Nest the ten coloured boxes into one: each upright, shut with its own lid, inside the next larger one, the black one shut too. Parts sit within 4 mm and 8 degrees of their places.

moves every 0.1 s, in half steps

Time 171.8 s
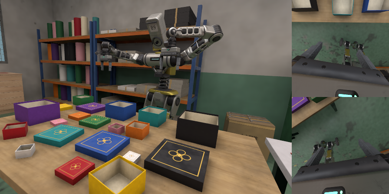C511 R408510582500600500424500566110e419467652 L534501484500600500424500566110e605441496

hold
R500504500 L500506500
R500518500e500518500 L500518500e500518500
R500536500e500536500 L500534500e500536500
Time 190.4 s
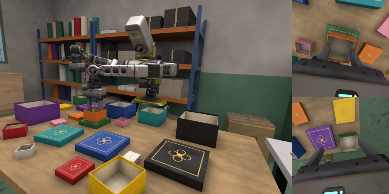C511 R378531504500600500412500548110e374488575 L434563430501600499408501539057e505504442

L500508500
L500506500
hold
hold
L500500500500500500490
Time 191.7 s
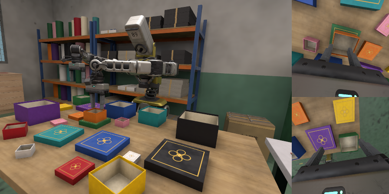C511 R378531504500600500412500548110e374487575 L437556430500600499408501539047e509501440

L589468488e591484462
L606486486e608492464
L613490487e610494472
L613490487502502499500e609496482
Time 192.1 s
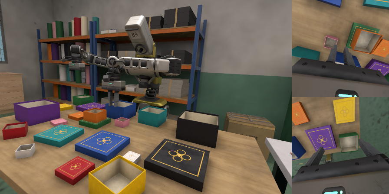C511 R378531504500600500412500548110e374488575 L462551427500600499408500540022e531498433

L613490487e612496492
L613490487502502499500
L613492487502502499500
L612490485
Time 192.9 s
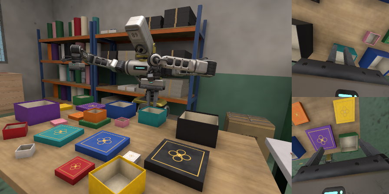C511 R378531504500600500412500548110e374488575 L510547421500600499410500543022e577498440

L611490486502502499500
L611492486502502499500
L609494487
L596496489
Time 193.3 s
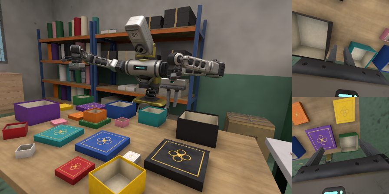C511 R378531504500600500412500548110e374488575 L533545418500600500410500544022e594499452

L577500491
L554504494500502500500
L532506496
L517506498
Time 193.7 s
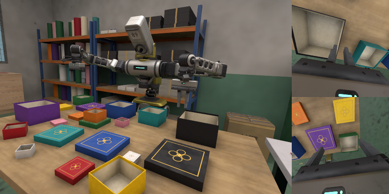C511 R378531504500600500412500548110e374488575 L543546417499600500410499545022e601499459

hold
L502504499
hold
L500502500
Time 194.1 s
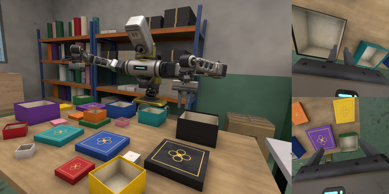C511 R378531504500600500412500548110e374488575 L544547417500600500410500544022e602500460

hold
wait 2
L500514500
L500528500499500498500
L500540500
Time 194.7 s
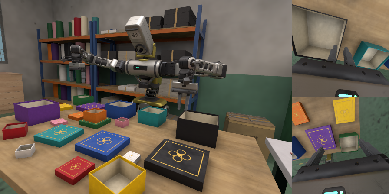C511 R378531504500600500412500548110e374488575 L544549417500600500410500544022e602500460

L500542500
L502534499
L500522500
L500512500
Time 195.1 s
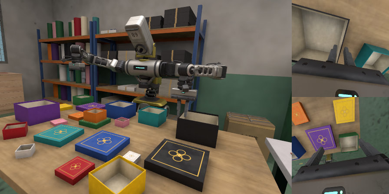C511 R378531504500600500412500548110e374488575 L544556416500600500410501545022e602501460

L500508500
hold
hold
L500500500500500500478
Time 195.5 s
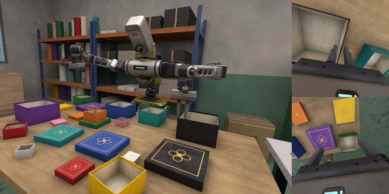C511 R378531504500600500412500548110e374488575 L544558417500600500410501544022e602501460

hold
hold
hold
L500498500
L500486500
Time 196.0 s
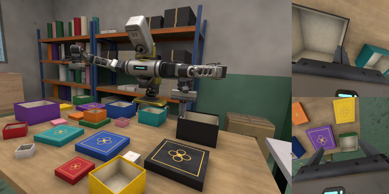C511 R378531504500600500412500548110e374488575 L544558417500600500410500545001e602501460

L497470499
L493446499
L481428499
L462424500
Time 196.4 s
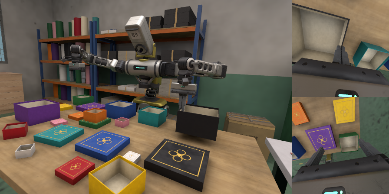C511 R378531504500600500412500548110e374488575 L542547416500600500410500544001e600500458

L439430501e458478457
L418448499e444476446
L404466499500502500500e433476443
L395482500e424484443
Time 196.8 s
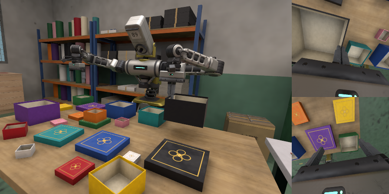C511 R378531504500600500412500548110e374488575 L526536417500600500411500545001e589495448

L393490499500502500500
L391498500
L391498500
L391500500498502501500
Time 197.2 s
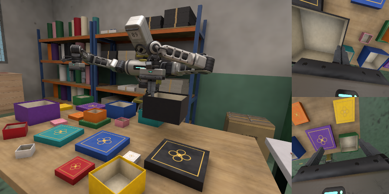C511 R378531504500600500412500548110e374488575 L502535416501600501411500546001e570493437

L393504499
L399514498
L409522499500502500500e411498487
L432530500
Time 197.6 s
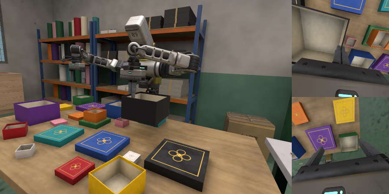C511 R378531504500600500412500548110e374488575 L481538416501600501412500547001e550493432

L457532500
L479528500
L493520499
L499512498
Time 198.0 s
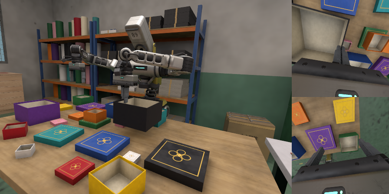C511 R378531504500600500412500548110e374488575 L474543416500600500412500547001e545495432

L502506499499500498500
L502502499
L500502500
hold
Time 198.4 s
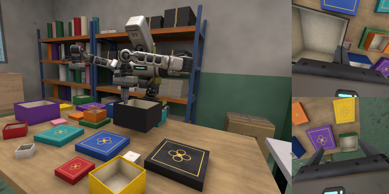C511 R378531504500600500412500548110e374488575 L474545416500600500412500547001e544496432

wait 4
L501498502
hold
hold
hold
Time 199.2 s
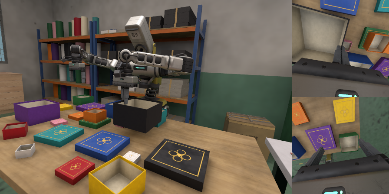C511 R378531504500600500412500548110e374488575 L474545417501600500412500547001e544496432

L503508501
L503520501497502499500
L503536501
L503546501
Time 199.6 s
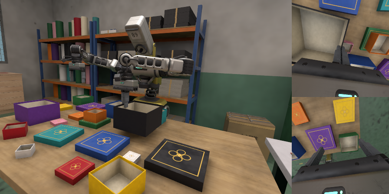C511 R378531504500600500412500548110e374488575 L475550417500600499412501548001e545498432

L502542499
L500530500
L498518501
L500512500
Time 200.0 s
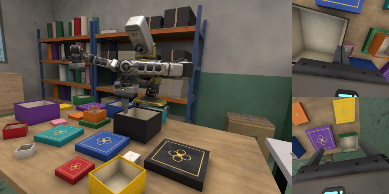C511 R378531504500600500412500548110e374488575 L475556417501600499412501548001e545501432

L500508500
L500506500
hold
hold
hold
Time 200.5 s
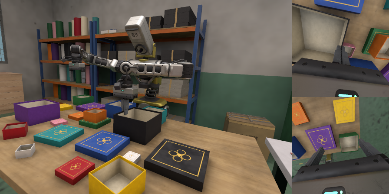C511 R378531504500600500412500548110e374488575 L475558417501600499412501548001e545502432

R500500496500504500460 L500500500500500500512
R496502488498510501460 L500498500
R493506479498518501460 L500488500
R493510470498526501460 L504472498
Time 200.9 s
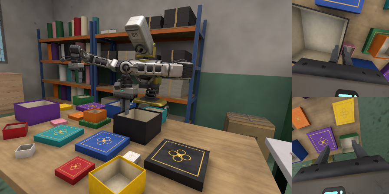C511 R377532501500600499416500554069e374487573 L475557417500600499412501548013e545502432

R492510464498532501460 L517454489e514470501
R489510458496534502485 L538444477e526470502
R489512458497536504500e500486466 L563460461e551484502
R489512458497536504500 L585484447e563498507
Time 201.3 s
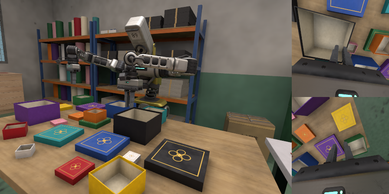C511 R375534493498600498432500573023e373485566 L482547412500600499412501548013e552497432

R489510458497536504500 L595496440e565498511
R487512459497536504500 L596500442502500499500e562502514
R487512459497536504500 L594498443e553502514
R489510458497536504500 L593494441e550498516
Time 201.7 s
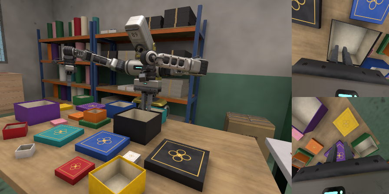C511 R373537484495600498454500589023e373482557 L503546399500600500412500548013e565497435

R490510460497536504500 L589496445
R487510459497536504500 L576498452500500500500
R487512459499536503500 L556500465
R487512459499536503500 L536498478
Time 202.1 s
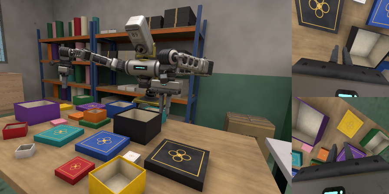C511 R370539475492600499480500598023e375481548 L519546389500600500412500548013e572497437

R489512458497536504500 L517498489
R489510458498536505500
R490510460500536504500
R488510461500536504500
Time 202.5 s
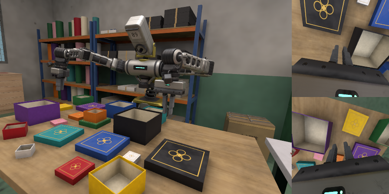C511 R368541466489599501507500600023e377481538 L521545388500600500412500548013e572497438

R488512461500536504500
R488512461499536503500
R489514463499534503500
R490514465500532504500
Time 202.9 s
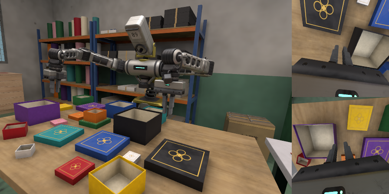C511 R365544459488599504530500595023e381482527 L521545388500600500412500548013e572497438

R493514470502526504500
R495512478501518502500
R496510488498510501500
R497510495498506501500
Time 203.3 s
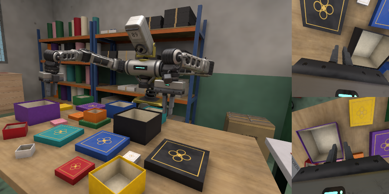C511 R364547453487599507547500588023e384485520 L521545388500600500412500548013e572497438

R498508496
R499506498
hold
R500502500
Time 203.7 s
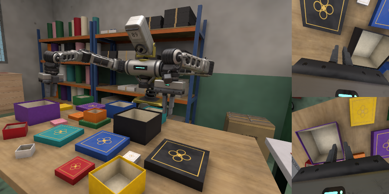C511 R364548453487599507548500588023e384485520 L521545388500600500412500548013e572497438

hold
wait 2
R500510500500502500500
R500522500
R500530500
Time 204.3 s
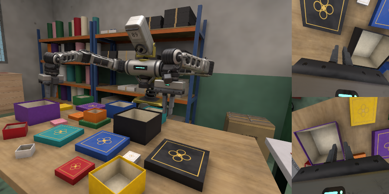C511 R364550453487599507549500587023e384486519 L521545388500600500412500548013e572497438

R500530500502500499500
R500524500
R500516500
R500510500
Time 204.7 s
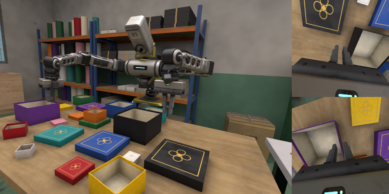C511 R364556453487599508549500587023e384489518 L521545388500600500412500548013e572497438

R500506500
hold
hold
R500500500500500500478
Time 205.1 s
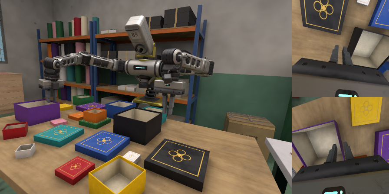C511 R364556453487599508549500587023e384489518 L521545388500600500412500548013e572497438

hold
hold
hold
R500494500
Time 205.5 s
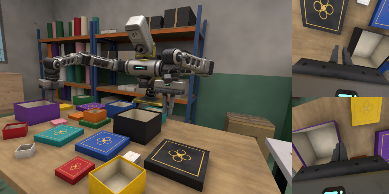C511 R364556453487599508549500587002e384489518 L521545388500600500412500548013e572497438

R500482500e503486501
R508460498500496500500e505472504
R520436491498490501500
R535430485498482501500
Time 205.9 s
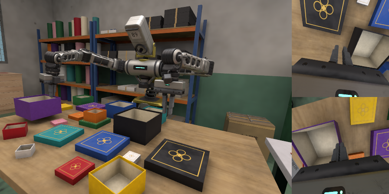C511 R365549452487599507546500589002e385485519 L521545388500600500412500548013e572497438

R552440479500472500500
R563456473500466500500
R567470473500464500500
R569478472500464500500
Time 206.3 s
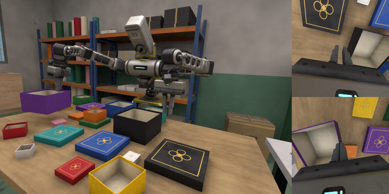C511 R380538446486599503521500598002e388479517 L521545388500600500412500548013e572497438

R569482472500464500500
R571484471500464500500
R569484472498464501500
R569484472498462501500
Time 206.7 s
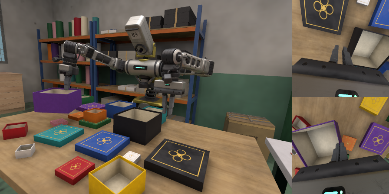C511 R395535440485599499493500600002e392477512 L521545388500600500412500548013e572497438

R569484472500462500500
R571484471500464500500
R571484471499464498500e532488476
R569484472499464498500
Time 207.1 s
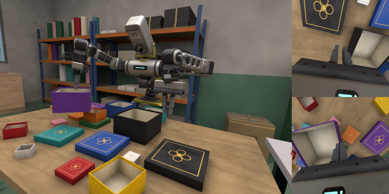C511 R410531434486599495466500594002e399475507 L521546388500600500412500548013e572497438

R568482470498464501500
R571484471498464501500
R571484471500462500500
R569484472499462498500
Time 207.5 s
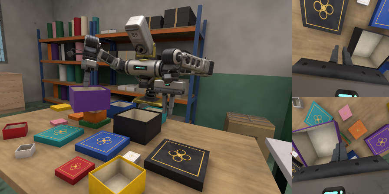C511 R425528428487599492441499581002e407475501 L521545388500600500412500548013e572497438

R570486474499464498500
R570486474498464501500
R569486472498464501500
R567488473500466500500
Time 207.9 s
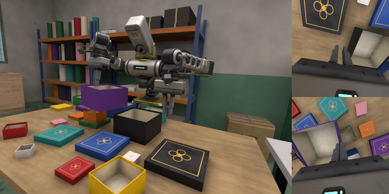C511 R440525422490599488422500562002e416475496 L521545388500600500412500548013e572497438

R562492476500468500500
R549500481499474498500
R530508488499484498500
R515510494
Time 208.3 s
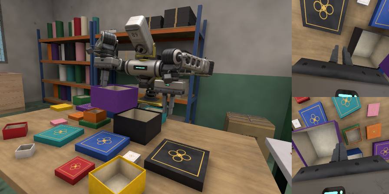C511 R449526418493599487413500549002e425477492 L521545388500600500412500548013e572497438

R505504497498498501500
hold
hold
R500498500499500498500
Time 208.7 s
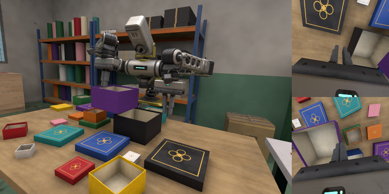C511 R449526418492599487412499548002e425477492 L521545388500600500412500548013e572497438

R500498500 B497500498
B489500492
B477500482
B465501473
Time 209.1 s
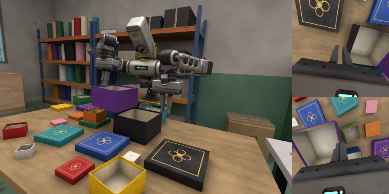C511 R448526425492599487414500551002e426477498 L518546392500600500414500551013e572497440

R499498503 L499498503 B454502466
R499498503 B446502459
L499500503 B440502454
B436503451
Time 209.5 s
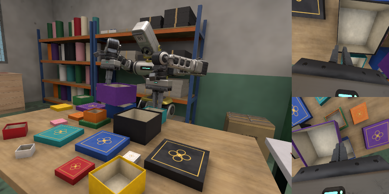C511 R446526454491599488421500562002e432477526 L512546412500600500421500562013e571497451

B434503450
L502500499 B435503450
B438503452
B443503455
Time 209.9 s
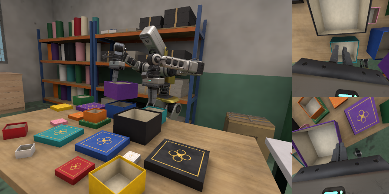C511 R448526486489599489431500573002e445477560 L507546435500600500431500572013e571497465

B450502461
B459501468
B470501477
B482500486
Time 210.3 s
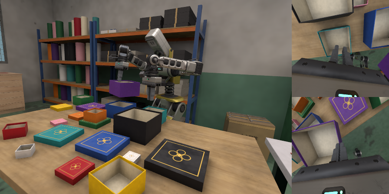C511 R452526505488599490438500578002e457477581 L506545449500600500438500578013e573497474

R501502496 L503502497
R500502497501500498500 B499500506
B501500519
B500500532
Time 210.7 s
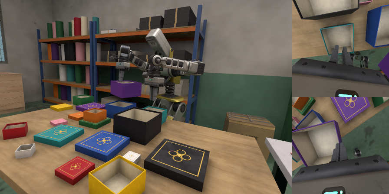C511 R455526502489599491435500576002e459477580 L512546448500600500435500576013e576498476

R504498498 B499500543
R503498497 L503500500 B499500552
L503500500500498500500 B500500561
B500500569
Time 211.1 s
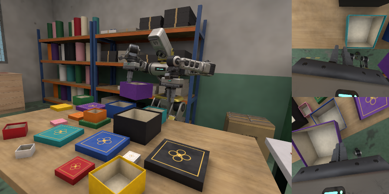C511 R473526488490599489424500565002e463477567 L538546444500600500423500564013e595498481

L500500500 B500500574
B499500577
R502498499 B500500578
B500500577
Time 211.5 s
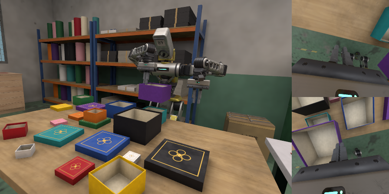C511 R498526475493599487412500548002e474477548 L570546445500600500412500547013e621498495

L500500500 B500500574
B500500568
B500500561
R498500501 B500500553
